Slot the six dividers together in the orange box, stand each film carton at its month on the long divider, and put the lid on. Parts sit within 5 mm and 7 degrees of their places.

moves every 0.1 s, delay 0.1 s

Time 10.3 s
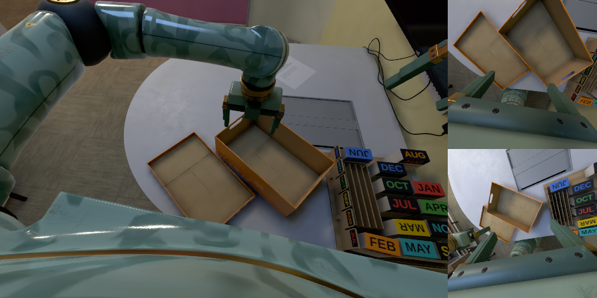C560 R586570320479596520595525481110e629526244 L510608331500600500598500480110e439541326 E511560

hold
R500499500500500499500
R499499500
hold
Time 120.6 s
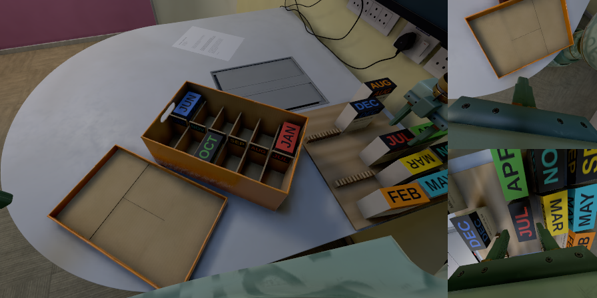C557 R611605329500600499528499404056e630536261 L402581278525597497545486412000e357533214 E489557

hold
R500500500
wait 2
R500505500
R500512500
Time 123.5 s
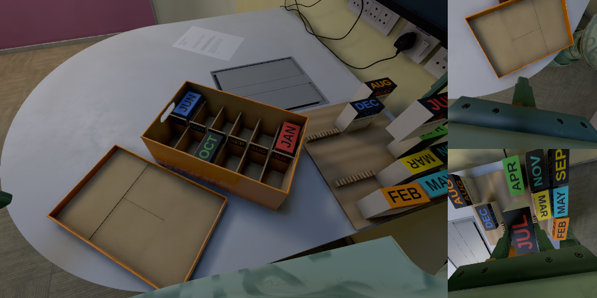C557 R606576328501600500533499406045e630534261 L402581277525597497545486412000e357533214 E489557

R450497486498486499500
R448500485499485499500
R448500485499485499500
R448500485499485499500
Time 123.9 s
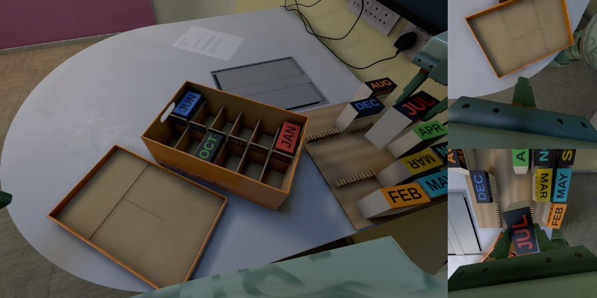C557 R586574322504600499552497415045e628532268 L402581277525597497545486412000e357533214 E489557

R448501485498485500500e488488530
R447501485498485500500e485485534
R447500484498485500500
R448500484499484499500
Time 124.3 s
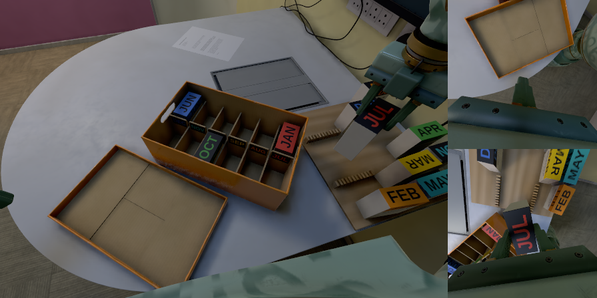C557 R564575316506600498569494428045e621527282 L402582278525597497545486412000e357533214 E489557

R448500485499485499500
R448500485498485500500
R449500485498485500500
R453500486499486500500
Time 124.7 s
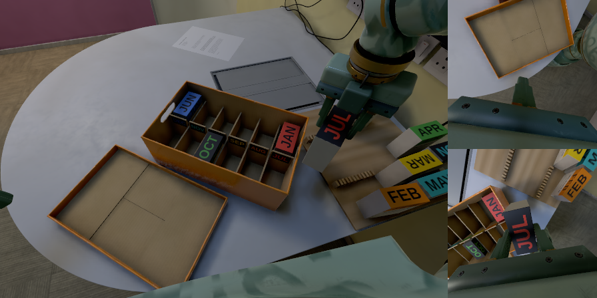C557 R543575310508600497583492445045e607521299 L402581278525597497545486412000e357533214 E489557

R459500488499488500500
R470500491499491500500
R480500493499494500500
R490500496
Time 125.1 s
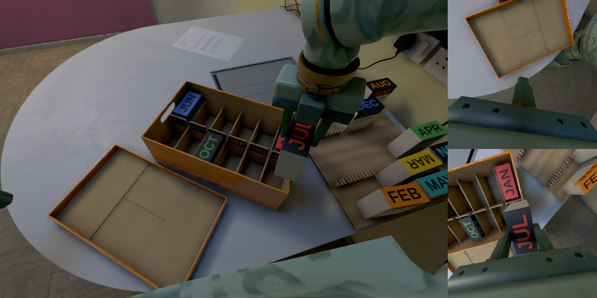C557 R528575306510600498590490458045e594518308 L402581278525597497545486412000e357533214 E489557

hold
hold
hold
hold
R498506500
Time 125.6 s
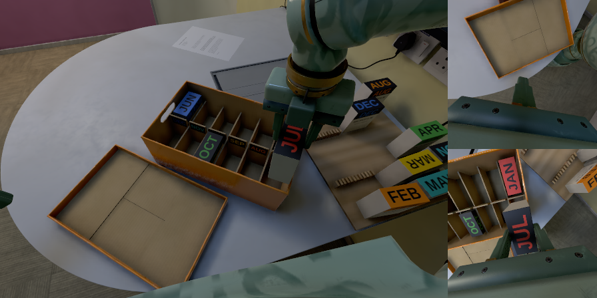C557 R526576306509600497591490459045e593518309 L402581278525597497545486412000e357533214 E489557

R497514500
R497524500
R498532500
R499537500
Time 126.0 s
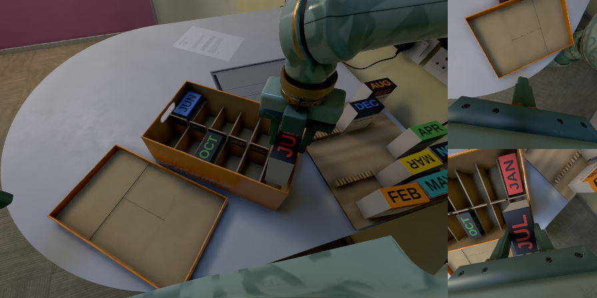C557 R525583306509600497591490459045e592524311 L402581278525597497545486412000e357533214 E489557

R500539499
R501539499e499530502
R500538500e500530501
R500531500e501526499
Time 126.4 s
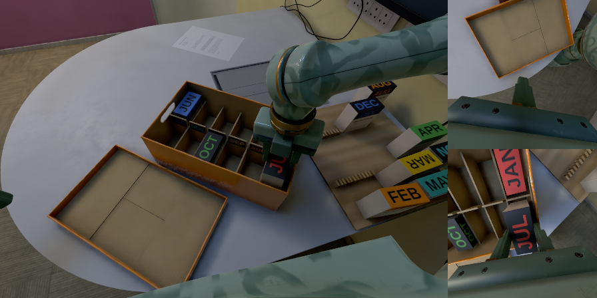C557 R525600306510599497591490460045e591536312 L402581277525597497545486412000e357533214 E489557

R500524500e500517499
R500518499e500513499
R500513499
R500506500
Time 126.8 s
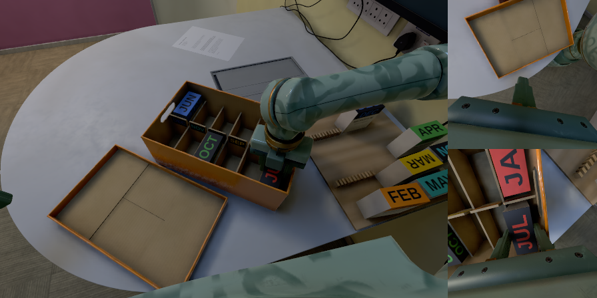C557 R525611306510600497591490460045e591543312 L402581277525597497545486412000e357533214 E489557

R501502500500500500504
R500499500
R499499500
hold
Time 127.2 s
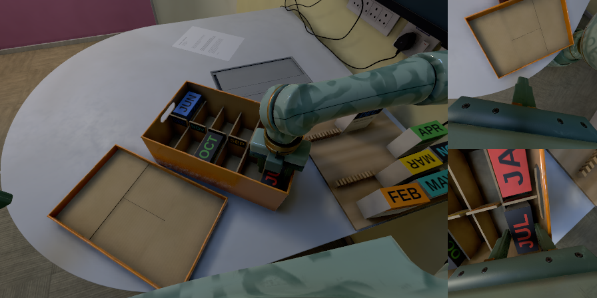C557 R525612306510600497591490460049e591543312 L402581277525597497545486412000e357533214 E489557

hold
hold
R499493500
R499485500
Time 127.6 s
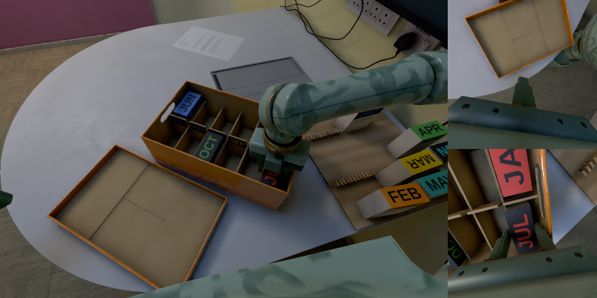C557 R524611306510600497591490460049e590543312 L402581277525597497545486412000e357533214 E489557

R498476500
R499470500
R501464502
R506463505500501500507
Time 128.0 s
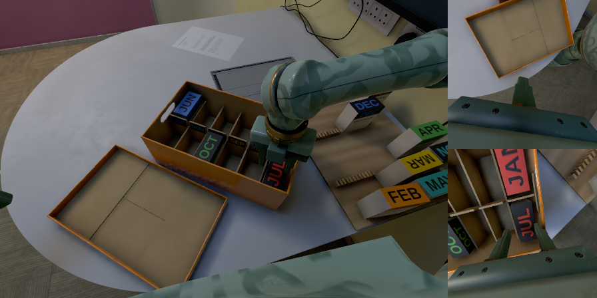C557 R524599307509600498591491459049e591534312 L402581277525597497545486412000e357533214 E489557

R518474513500506500500
R531489521501512501500
R540499527501514501500
R544502529501515501500
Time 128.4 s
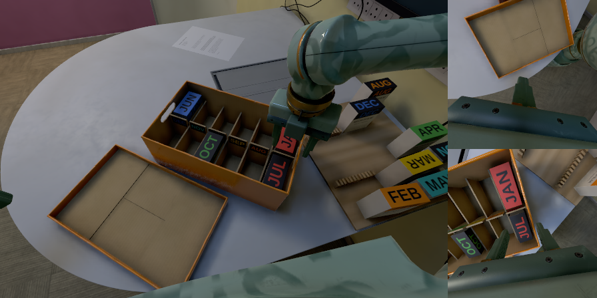C557 R535592315507600497585492447056e602530304 L402581277525597497545486412000e357533214 E489557

R544502530501515501500
R544502531501515500500
R544502531501515500500
R544502531502515500500
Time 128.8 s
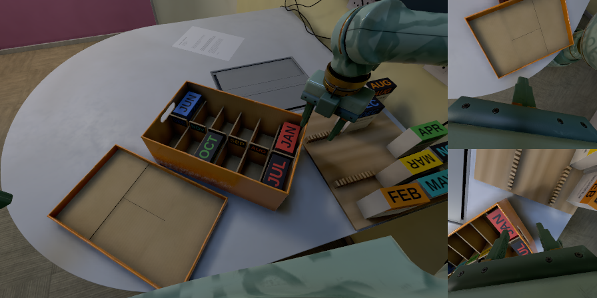C557 R554593327505600496571494430056e614532293 L402581277525597497545486412000e357533214 E489557

R544502531502515501500
R544502531502515501500
R544502531502515500500
R544502531502514500500
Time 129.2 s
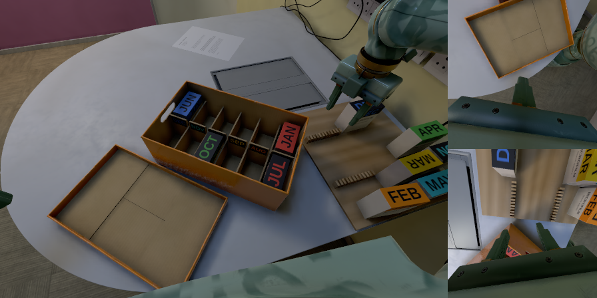C557 R573594340503600498554496416056e619533287 L402581277525597497545486412000e357533214 E489557

R544502531501515501500
R543503530501515501500
R539505527502514500500
R534508524502513500500
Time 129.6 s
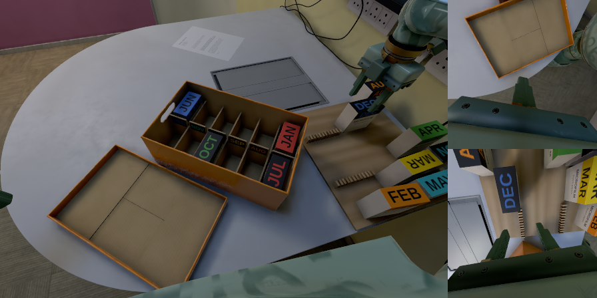C557 R591595353501600498535498406056e619534287 L402581277525597497545486412000e357533214 E489557

R529515522501509500500
R525522519
R517521513
R510515508
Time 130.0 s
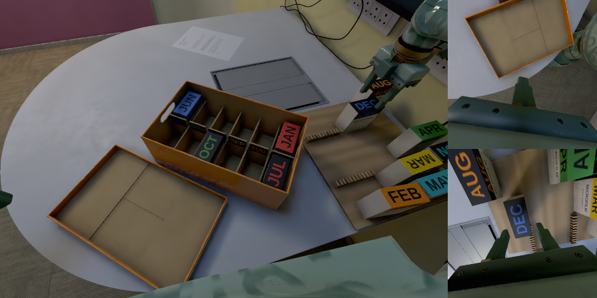C557 R601602359500600498527498404056e617536290 L402581277525597497545486412000e357533214 E489557

R503507504
R500503501
hold
hold
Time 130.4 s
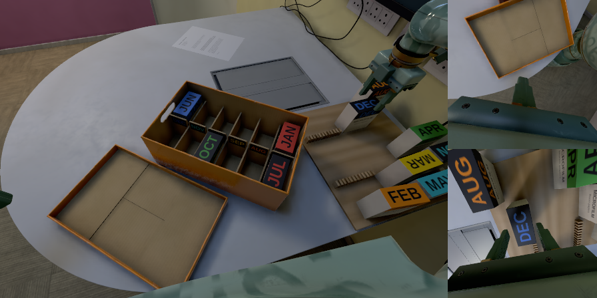C557 R603605361501600499527499404056e615538291 L402581277525597497545486412000e357533214 E489557

hold
R500506500501500500500
R499512499501499500500
R499515499501499500500
R499515500
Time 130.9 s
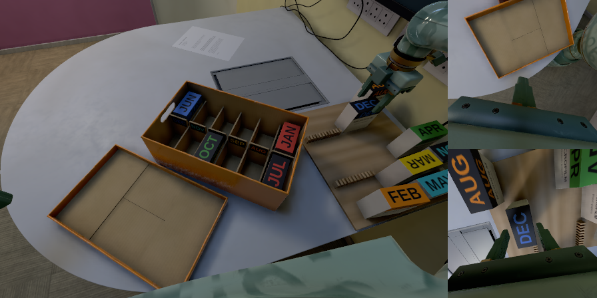C557 R602608361501600500528500404056e615539291 L402581277525597497545486412000e357533214 E489557

R500509500
hold
hold
R500499500500500500486
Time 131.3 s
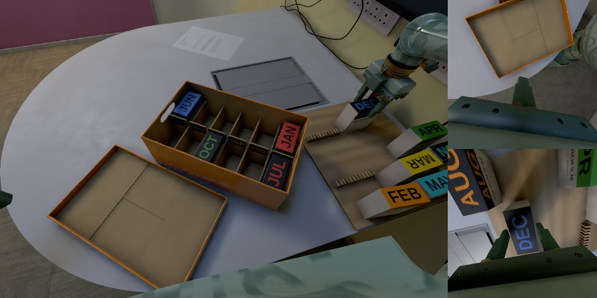C557 R602612361501600500528500404056e615540291 L402581277525597497545486412000e357533214 E489557

hold
hold
hold
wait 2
R500492499
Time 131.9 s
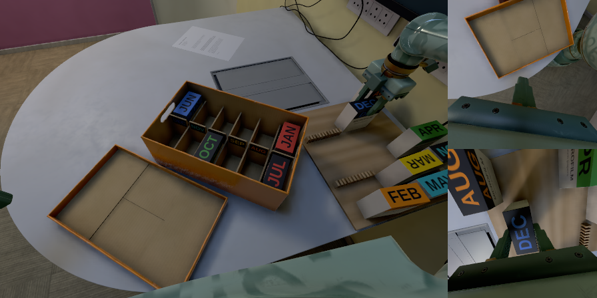C557 R602612361501600500528500404045e615540291 L402581277525597497545486412000e357533214 E489557

R500483499
R500470499
R500459499
R501449500
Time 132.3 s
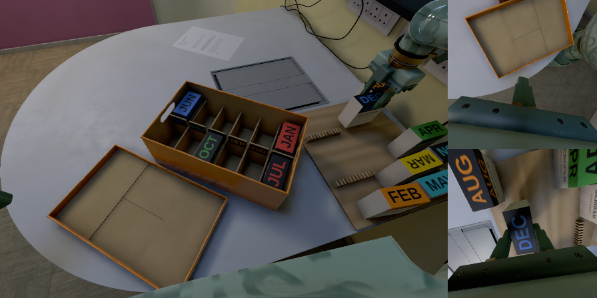C557 R602601361501600500528500404045e616536290 L402581277525597497545486412000e357533214 E489557

R499445500
R493445498
R485450496
R468467494500495500500
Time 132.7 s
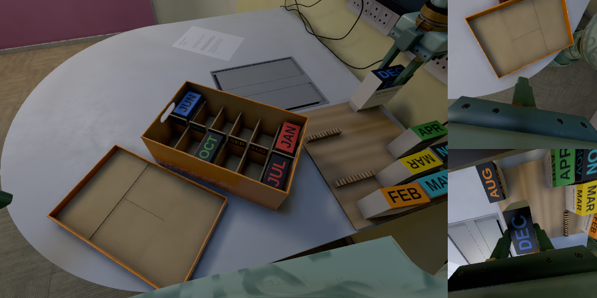C557 R600578360501600500528500404045e616530290 L402581277525597497545486412000e357533214 E489557

R453484492501490501500e495490506
R445495491501489501500
R444498490500490501500
R444500489500491501500
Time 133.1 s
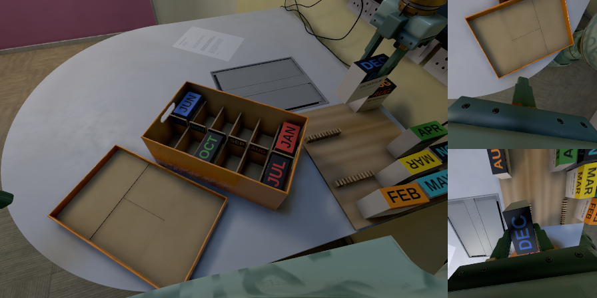C557 R578575357500600502542501409045e614528293 L402582278525597497545486412000e357533214 E489557

R444500489501491501500
R444500489501490502500
R444500490500490502500
R444499490500490501500
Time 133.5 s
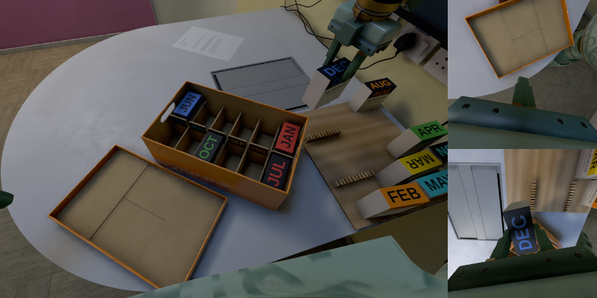C557 R555575353498600502554503416045e607526300 L402582278525597497545486412000e357533214 E489557

R444499490501491501500
R444499489501491501500
R444500489501490501500
R444500490501490501500
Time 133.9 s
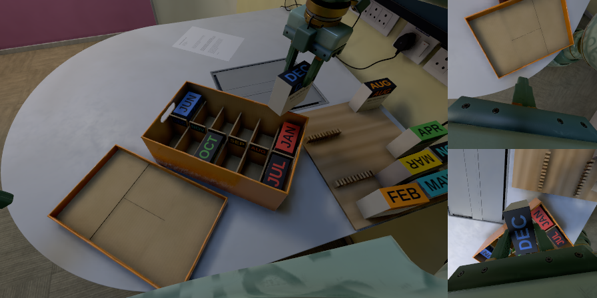C557 R531575349498600503565504424045e594525309 L402582278525597497545486412000e357533214 E489557

R445499490501491501500
R445499490501491501500
R445499490501490502500
R445499490501490502500
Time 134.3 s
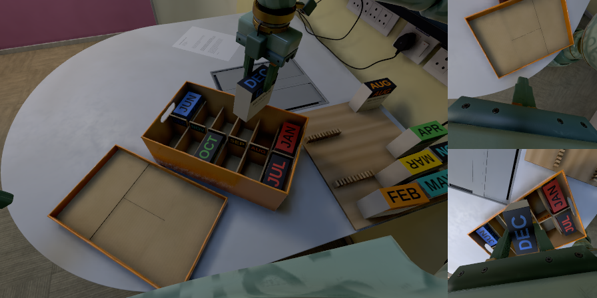C557 R507576345496600504575506434045e578523317 L402582278525597497545486412000e357533214 E489557

R445499490501491501500
R444499490501491501500
R444499490501490501500
R445499490501490501500e450506503
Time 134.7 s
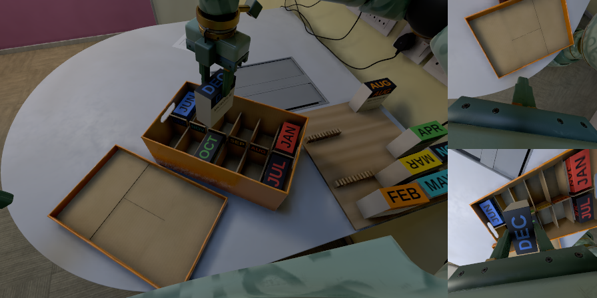C557 R484576341495600504583507445045e557523321 L402582278525597497545486412000e357533214 E489557

R446499490501491501500e452506499
R450499491501492501500
R455499492501492502500
R467499494501494501500
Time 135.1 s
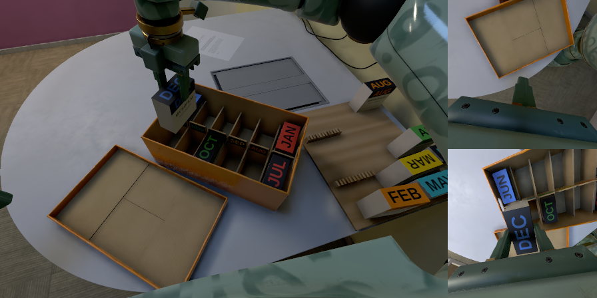C557 R462576336493600504590508456045e537524319 L402581278525597497545486412000e357533214 E489557

R479499497501496501500
R490499500
R497499500
hold
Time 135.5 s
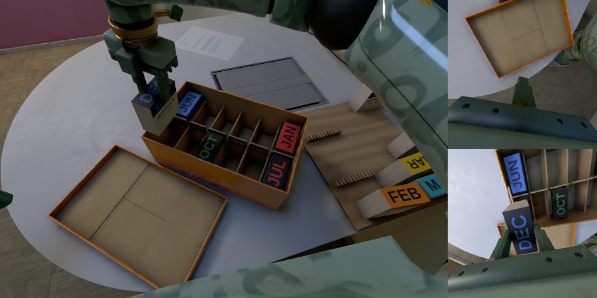C557 R456576336492600505591509460045e532525318 L402581277525597497545486412000e357533214 E489557

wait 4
R501499500
hold
R501499500
hold
hold
R501505499
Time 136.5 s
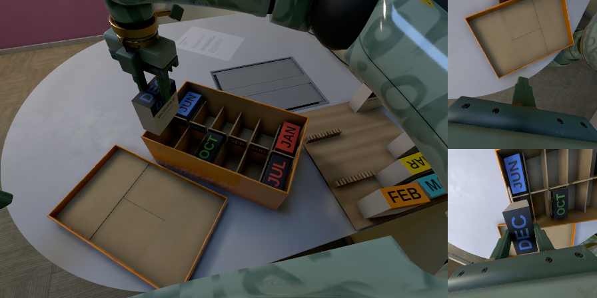C557 R457576336492600505591509460045e532525318 L402581277525597497545486412000e357533214 E489557

R501514499
R501525499501501499500
R500532500
R500537499
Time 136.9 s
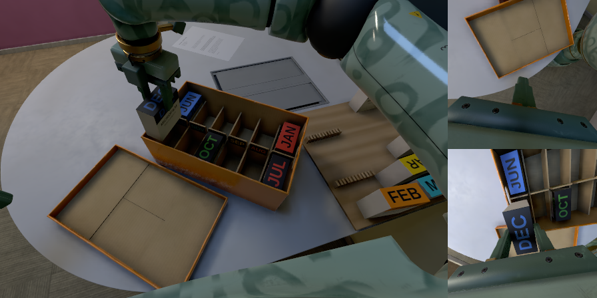C557 R457585336493600505591508459045e532530318 L402581277525597497545486412000e357533214 E489557

R500539499
R501539500
R501538500
R501531500
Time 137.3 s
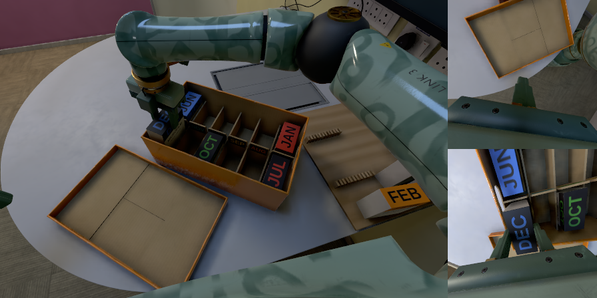C557 R457600336493600505591508459045e531538318 L402581277525597497545486412000e357533214 E489557

R500524499
R500517499
R500513499
R500506500
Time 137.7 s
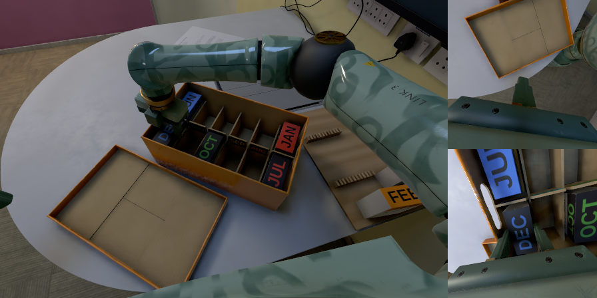C557 R457611336493600505591508459045e531546317 L402581278525597497545486412000e357533214 E489557

R501502500500500500510
R501499499500500500504
R501499499
hold
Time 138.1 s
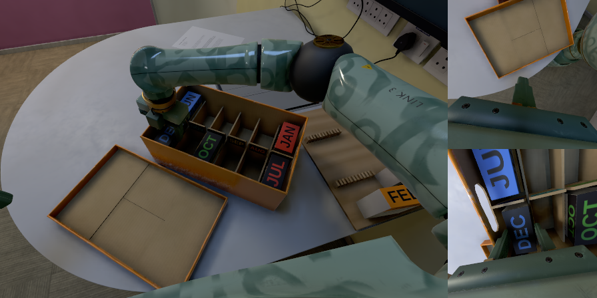C557 R457612336493600505591508459049e531546317 L402581278525597497545486412000e357533214 E489557

hold
hold
R501492499
R502483499
R502474499
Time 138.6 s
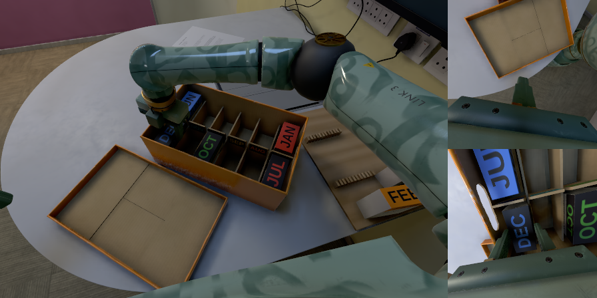C557 R457610336493600505591508459049e531546317 L402581277525597497545486412000e357533214 E489557

R503467498500500500507
R508462500
R515462503500501500500
R530475509500505498500
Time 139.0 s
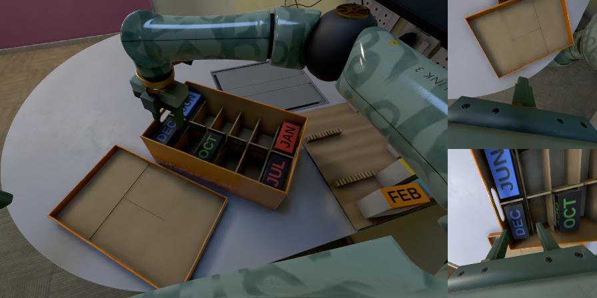C557 R461594336493600506591509459056e536535320 L402581278525597497545486412000e357533214 E489557

R545491514501509496500
R554500516502511496500
R556502517502511496500e544497503
R557502517502511495500e543498500
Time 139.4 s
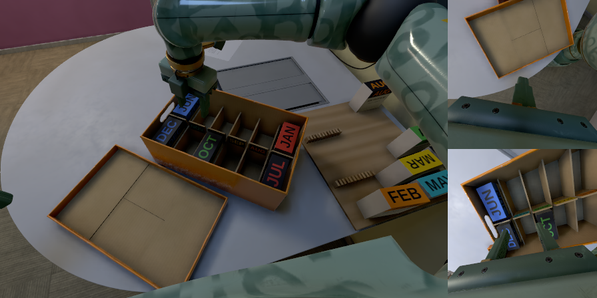C557 R478592341498600509585506448056e548531321 L402581277525597497545486412000e357533214 E489557

R557502517502511495500
R557501517502511495500
R557502517501510496500
R556501517502510496500
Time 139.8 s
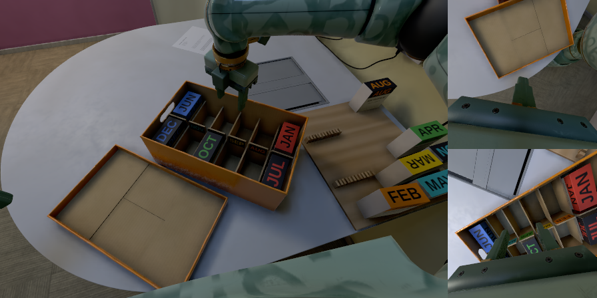C557 R505592350506599511575503434056e570530320 L402581278525597497545486412000e357533214 E489557

R556501517502511495500
R556501516502511495500
R556501516502510496500
R556501517502510496500
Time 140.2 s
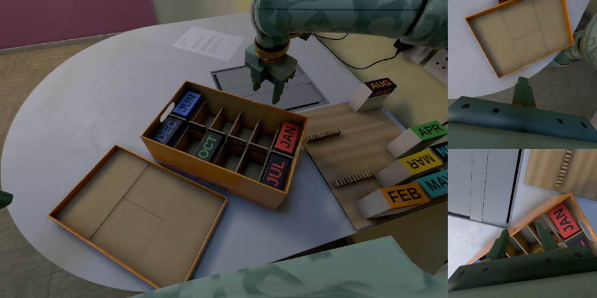C557 R529593357514598513564501423056e584529315 L402581277525597497545486412000e357533214 E489557

R556501517502511495500
R556501516502511495500
R556500516502510496500
R556500516502510496500
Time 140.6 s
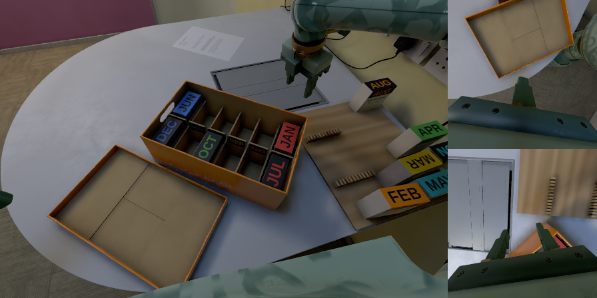C557 R553593364522597512552499414056e595530310 L402581278525597497545486412000e357533214 E489557

R556501516502510495500
R556501516502510495500
R556501517503511496500
R554502516503511496500
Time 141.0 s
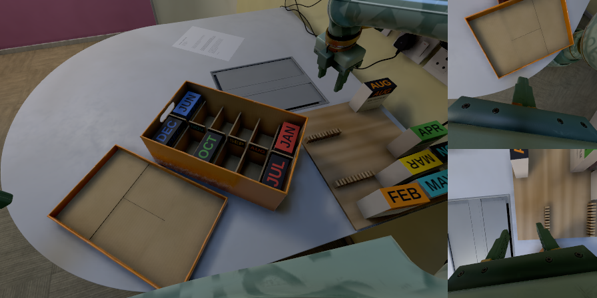C557 R576594371529595511538499407056e601531305 L402581278525597497545486412000e357533214 E489557

R553505515503510495500
R552510515502507497500
R551514516
R547517515
